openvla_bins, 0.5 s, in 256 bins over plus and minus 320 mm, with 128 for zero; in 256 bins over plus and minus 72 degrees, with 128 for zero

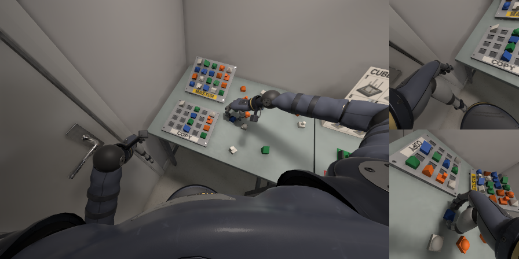R 206 -66 748, 0 48 88, -83 -49 26, 37, tips 15 21 124, 24 73 125, 7 73 125, -10 40 66, -21 39 59. L -204 86 592, 33 45 83, 52 65 -55, 96, tips 15 12 123, 21 -106 124, 4 -106 125, -13 -107 122, -28 -104 102. Base. Camera 653, 0 -48 -88

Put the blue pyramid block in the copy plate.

128 129 131 128 128 128 28 128 130 128 128 126 128 128 126 128 128 128 128 128 128 128 128 128 128 128 128 128 255 128 128 128 128 128 128 128 128 128 128 128 128 128 128 128 128 128 128
